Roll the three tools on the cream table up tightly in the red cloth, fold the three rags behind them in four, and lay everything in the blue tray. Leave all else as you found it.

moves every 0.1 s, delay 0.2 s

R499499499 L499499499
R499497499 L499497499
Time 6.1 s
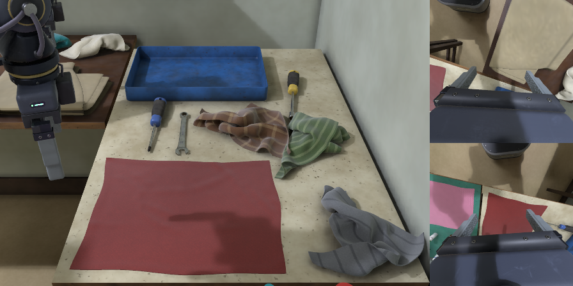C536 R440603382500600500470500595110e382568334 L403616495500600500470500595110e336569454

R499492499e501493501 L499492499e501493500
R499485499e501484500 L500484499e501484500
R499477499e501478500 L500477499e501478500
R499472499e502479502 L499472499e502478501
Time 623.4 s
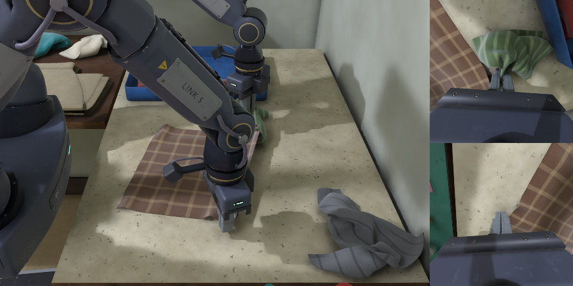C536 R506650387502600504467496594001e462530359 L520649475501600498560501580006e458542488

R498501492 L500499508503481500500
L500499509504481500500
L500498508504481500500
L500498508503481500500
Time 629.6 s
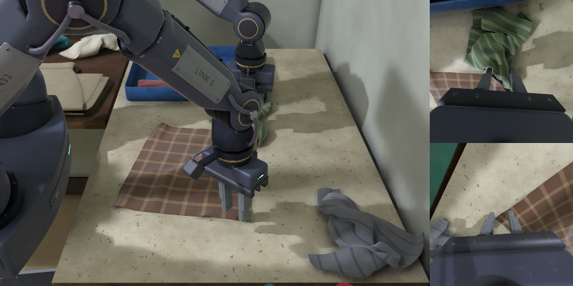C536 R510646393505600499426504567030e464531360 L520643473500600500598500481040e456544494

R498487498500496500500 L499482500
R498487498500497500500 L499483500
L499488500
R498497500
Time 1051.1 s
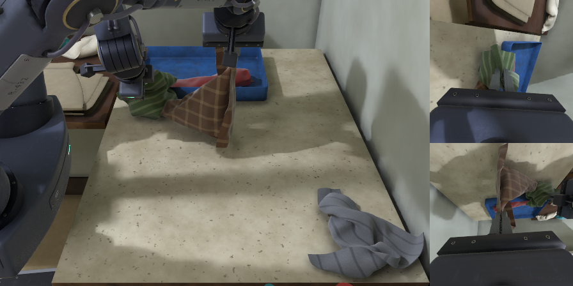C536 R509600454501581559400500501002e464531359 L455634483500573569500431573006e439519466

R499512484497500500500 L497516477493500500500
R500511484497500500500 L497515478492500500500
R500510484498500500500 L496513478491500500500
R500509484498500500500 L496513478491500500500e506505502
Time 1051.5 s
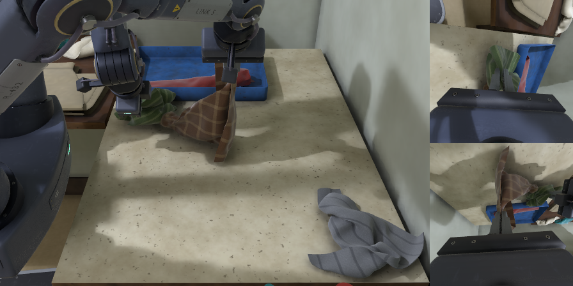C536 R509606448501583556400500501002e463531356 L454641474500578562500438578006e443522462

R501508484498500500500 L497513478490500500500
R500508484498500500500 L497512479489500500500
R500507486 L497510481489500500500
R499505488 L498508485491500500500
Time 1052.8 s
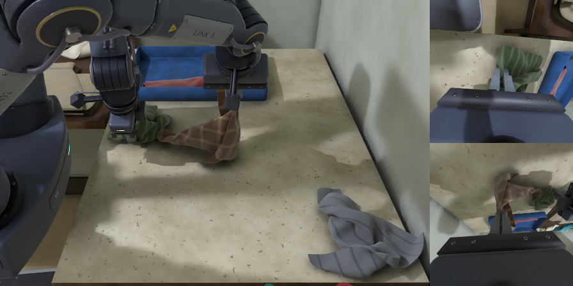C536 R510612436501585552400500501002e463531351 L452650459500592540500460592006e445524465

L499500501
hold
hold
hold
L499499500500500500520
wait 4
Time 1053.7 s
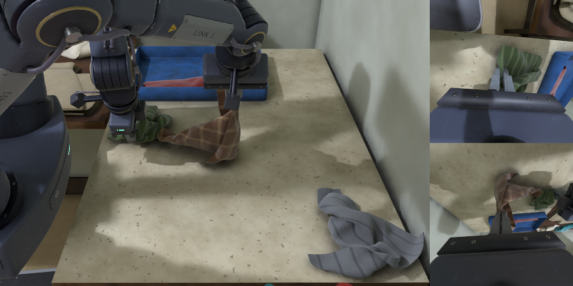C536 R510612436501585552400500501002e463531351 L452650459500592540500460592027e445524465

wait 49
L499499498498500499500
L499498496496500499500
L499495494494501500500
L499491493492501500500
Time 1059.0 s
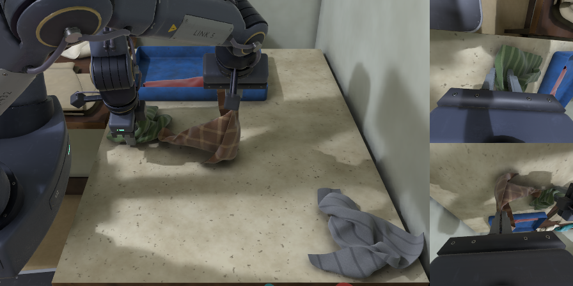C536 R510612436501585552400500501002e463531351 L452650459500593538500462593026e444523466

L500487494491500500500
L500484496491500500500
L501482498492500500500
L501480500493500500500
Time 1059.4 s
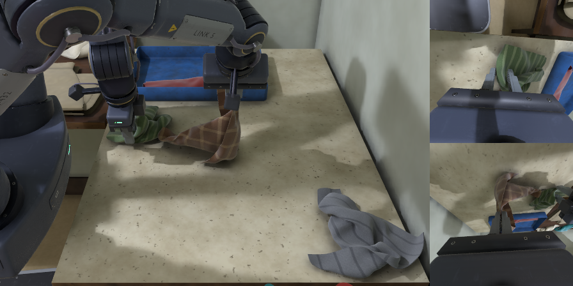C536 R510612436501585552400500501002e463531351 L453646456500596527501473596026e438519474

L502480502493500500500
L504480504494500501500
L507481507494500502500
L509482509495500503500
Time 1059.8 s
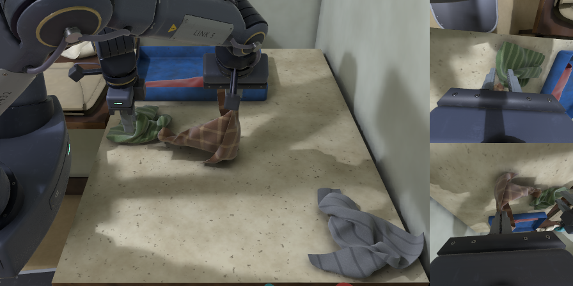C536 R510612436501585552400500501002e463531351 L453638456500599517501483599026e428515484

L511483511495500503500
L513484513496500504500
L514484513496500504500
L514484513496499504500
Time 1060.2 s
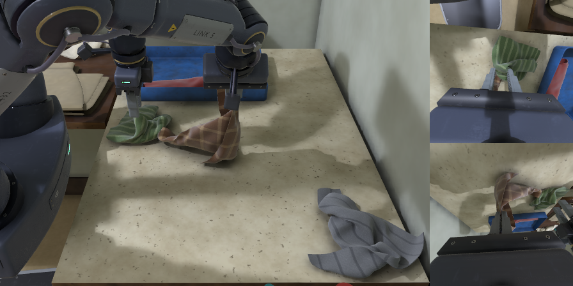C536 R510612436501585552400500501002e463531351 L458631460496599510501490599026e421514491

L514484513496499504500
L514484513496500504500
L512486512497500504500
L510487510497500503500
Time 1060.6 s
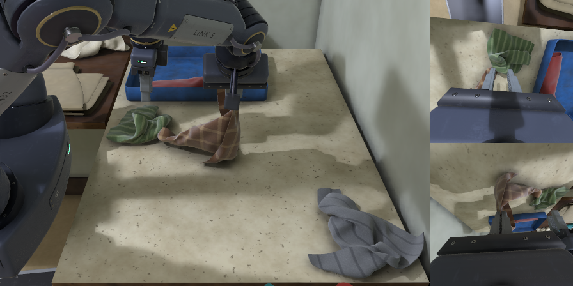C536 R510612436501585552400500501002e463531351 L464624466490599504501496600026e419515495

L507491507498500502500
L504494505499500502500
hold
hold
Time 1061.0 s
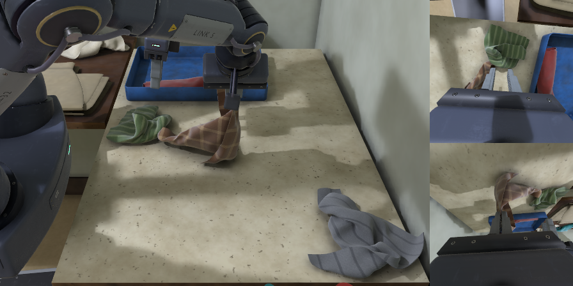C536 R510612436501585552400500501002e463531351 L468620469486599500501500600026e419515496

hold
hold
R500499499
R501499498
R502499496
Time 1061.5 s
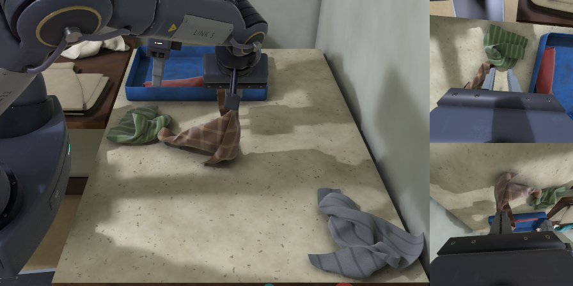C536 R510612436501585552400500501002e463531351 L468620470485599500501500600026e419515496

R503499495
R504499495499500500500
R505498494
R505499494498500500500
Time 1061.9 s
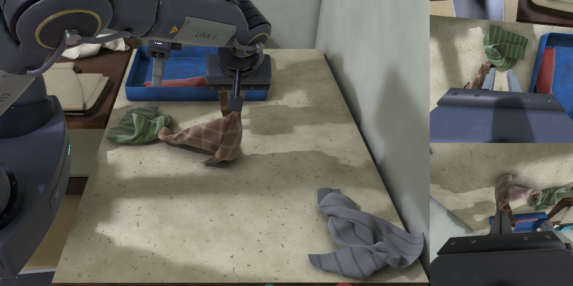C536 R512612434501586551400500501002e463532350 L468620470485599500501500600026e419515496

R506498493
R506499494
R506499493499500500500
R505499494498500500500
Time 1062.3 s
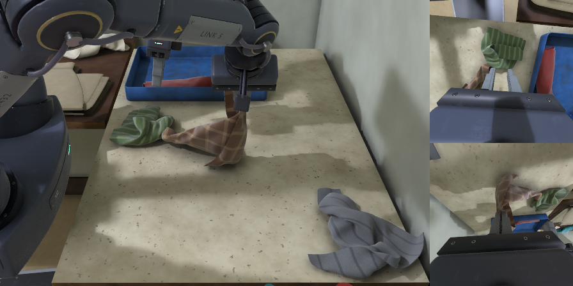C536 R514612432500587550400500501002e463532350 L468620470485599500501500600026e419515496

R504498494
R502499496
R502499497
hold
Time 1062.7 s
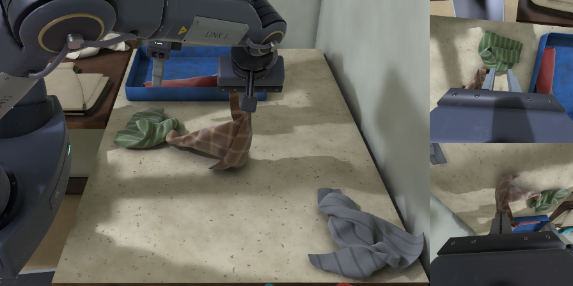C536 R516612430500587548400500501002e463532350 L468620470485599500501500600026e419515496

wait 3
L500499499500500499493
L500501498
L500505497500500498500
L500511495500499497497
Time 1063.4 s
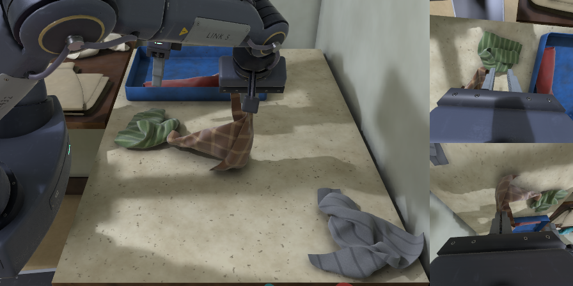C536 R516612430500587548400500501002e464533350 L469620470486599500501500600025e419515496

L500515493500499495500
L500519490500500494500
L501522489500500493500
L501523489500500494500
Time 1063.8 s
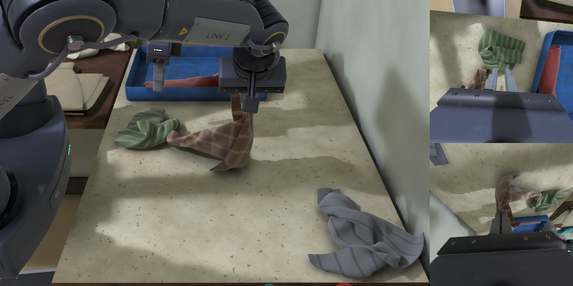C536 R516612430500587548400500501002e464533350 L469625468491600500501500600016e422516496

R499499500 L500522490500500495500
L500519493500500496500
L500517495500500497500
L499515497
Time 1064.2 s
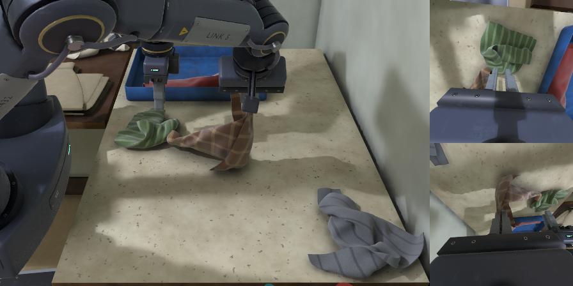C536 R516612430500587548400500501002e464533350 L469634463498600500501500600016e428518493

L499515498
L499514499
L499514499
L498515499e513508500
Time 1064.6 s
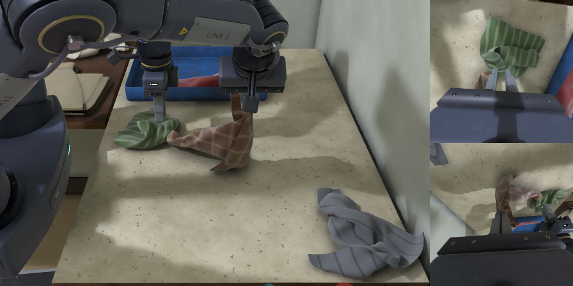C536 R516611430500587548400500501002e464532350 L470641462500600500501500600016e433520492

L498514499
L499513499
L499511499
L499508499
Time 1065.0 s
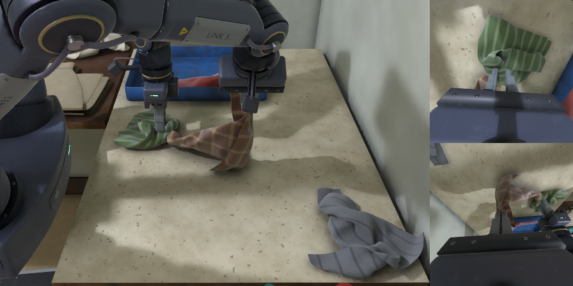C536 R516611430500587548400500501002e464532350 L469647462500600500501500600016e438523491

L499505500
L499502500
hold
hold
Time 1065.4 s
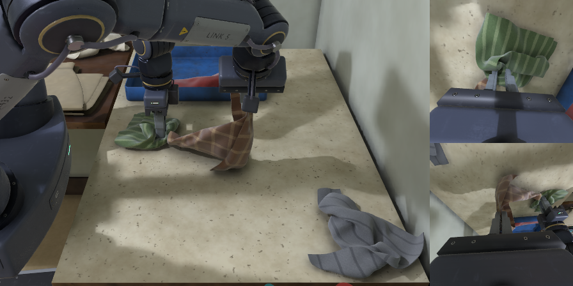C536 R516611430500587549400500501002e464532350 L469650462500600500501500600016e440525490

hold
L499501500
L499502500
hold
L499501500
L499501500
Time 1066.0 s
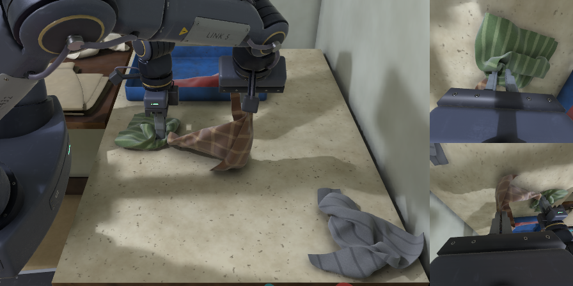C536 R516611430500587549400500501002e464533350 L469651462500600500501500600016e440525490

L499502500
hold
L499501500
hold
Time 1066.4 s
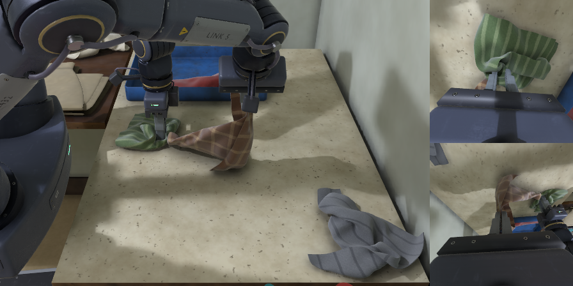C536 R516611430500587549400500501002e464532350 L469651462500600500501500600016e441525490

hold
R499500500 L499501501
R500502501 L499501502
R500505502 L498501505
R501508503 L497501508
R501511505 L496501511
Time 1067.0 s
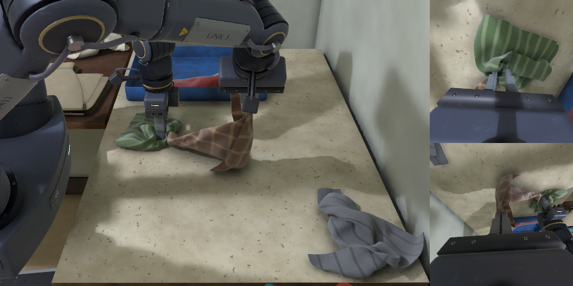C536 R517612430500587549400500501002e464533350 L469652462500600500501500600016e441525490

R501512505499500500500 L496501511
R501513505 L497501512
R501513505 L497501512
R501514504 L497502511
